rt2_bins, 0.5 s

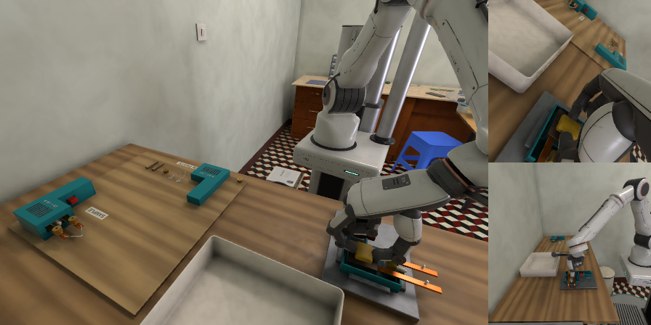R 543 199 43, 2 2 -100, 18 -98 -2, 12, tips 26 42 155, 26 87 156, 9 64 89, -14 61 80, -31 59 73. Base. Camera 925 174 433, -71 -48 -51, -57 82 0

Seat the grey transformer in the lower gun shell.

0 128 128 128 128 128 128 210 127 113 132 125 144 131 128 127 133 128 127 131 127 127 130 128 128 128
